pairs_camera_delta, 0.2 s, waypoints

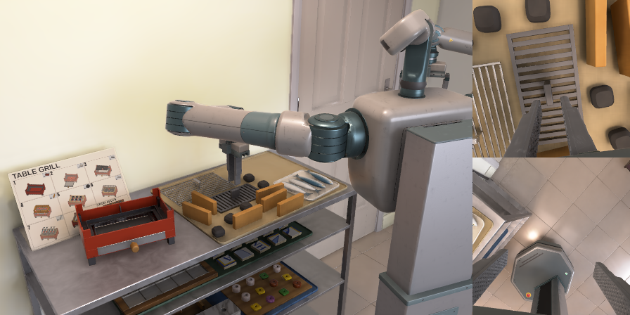R 669 -183 1664, 2 92 40, 93 13 -33, 128. L -7 86 1766, 1 92 39, 62 30 -72, 29. Base. Camera 873, -1 -92 -40

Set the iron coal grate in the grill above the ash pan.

R: position x=+0 y=+0 z=+0 | L: position x=+3 y=+9 z=+11 rotation rx=+0.5 ry=+0.1 rz=+0.0 | base forward=+0 left=+0 turn_left=+0.0
